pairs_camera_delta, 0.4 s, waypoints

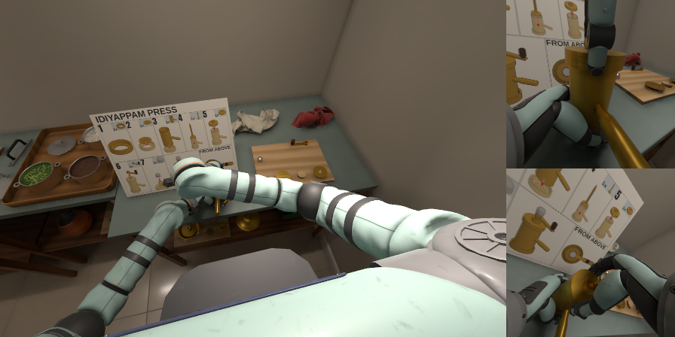R -123 41 625, -1 57 82, 26 -80 55, 58, tips 12 3 105, 20 74 106, 6 75 105. L -112 103 710, 76 29 58, 10 83 -55, 53, tips 13 -8 104, 21 -70 105, 6 -78 105. Base. Head -13 54. Camera 662, 1 -56 -83

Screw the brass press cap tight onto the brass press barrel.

R: position x=+1 y=+0 z=+1 rotation rx=+0.2 ry=+0.9 rz=+1.1 grip=-4 thumb thumb_x=+0 thumb_y=+2 thumb_z=+0 index index_x=+0 index_y=+0 index_z=+0 middle middle_x=+0 middle_y=+0 middle_z=+0 | L: position x=+1 y=+2 z=+4 rotation rx=-0.5 ry=-0.5 rz=+0.3 grip=-15 thumb thumb_x=+1 thumb_y=-27 thumb_z=-5 index index_x=-2 index_y=+6 index_z=+0 middle middle_x=-1 middle_y=+15 middle_z=-3 | base forward=+0 left=+0 turn_left=+0.0
